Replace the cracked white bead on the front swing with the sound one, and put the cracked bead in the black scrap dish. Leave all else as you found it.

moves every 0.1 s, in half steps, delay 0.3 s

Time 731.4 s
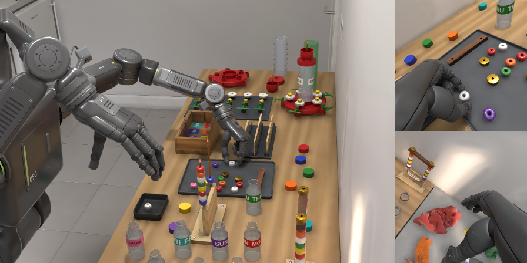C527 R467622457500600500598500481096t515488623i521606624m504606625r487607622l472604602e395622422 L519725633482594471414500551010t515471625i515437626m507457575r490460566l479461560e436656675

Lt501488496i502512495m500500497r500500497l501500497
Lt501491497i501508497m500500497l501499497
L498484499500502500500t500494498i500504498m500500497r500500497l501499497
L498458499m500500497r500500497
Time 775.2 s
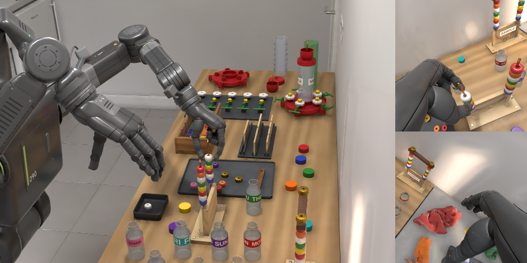C527 R467622457500600500598500481096t515488623i521606624m504606625r487607622l472604602e395622422 L502682570493594466402500520015t515475624i515434626m507455563r490458557l478459551e448633663

L510490552m500501504r500500502l500500503
L516504579r500500502
L518526592r500500502
L521554591m500500501r500500502l501500501
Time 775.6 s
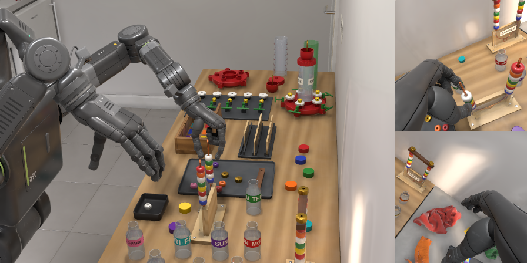C527 R467622456500600500598500481096t515488623i521606624m504606625r487607622l472604602e395622422 L502681571493594466402500520016t515475624i516431626m506456571r490460563l478461557e447634665

L520576580e458534531
L519588576
L521588572
L517588564
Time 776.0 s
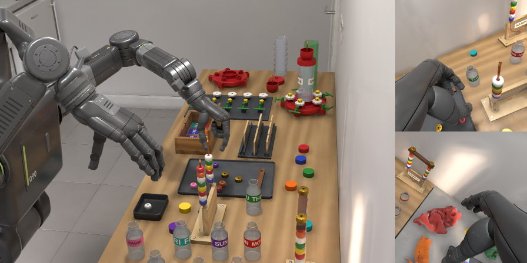C527 R466622457500600500598500481096t515488623i521606624m504606625r487607622l472604602e395622422 L506686588493594466402500520016t515475624i516431626m506457574r490460565l478461559e438641673

L512588552
L507576532
L502558513
L499530502
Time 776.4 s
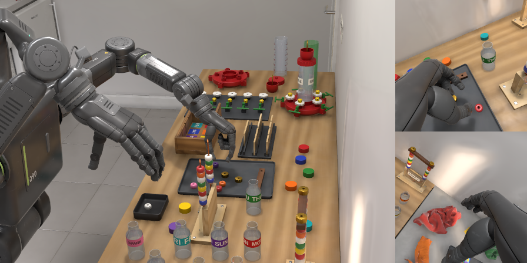C527 R466622457500600500598500481096t515488623i521606624m504606625r487607622l472604602e395622422 L510705603493594466402500520016t515475624i516431626m506457574r490460566l479461560e432647677

hold
hold
hold
hold
